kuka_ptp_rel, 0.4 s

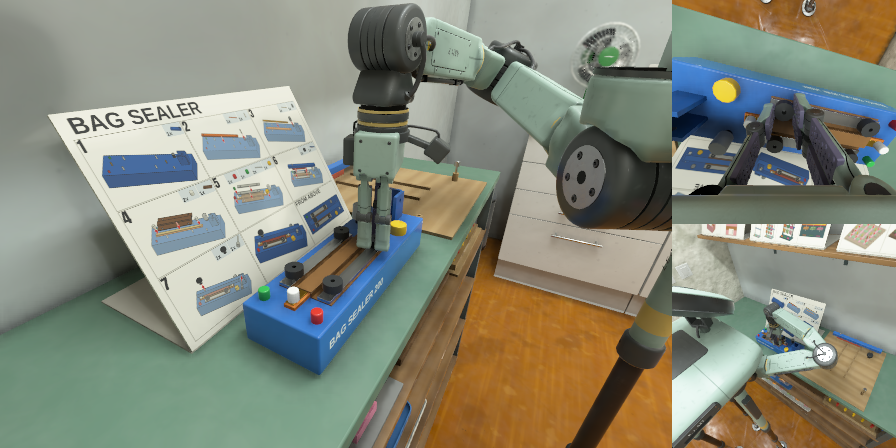R joints 63 101 -67 141 -64 95 -111, 496 54 92, -1 1 -100, -22 97 1, 22. Torso joints 607. Base. Camera 323 460 323, 46 -77 -45, -86 -51 0

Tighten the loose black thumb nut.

PTP_REL {A1 2.84, A2 6.44, A3 -1.47, A4 0.45, A5 2.26, A6 -6.35, A7 46.89}
GRIP(15.2)
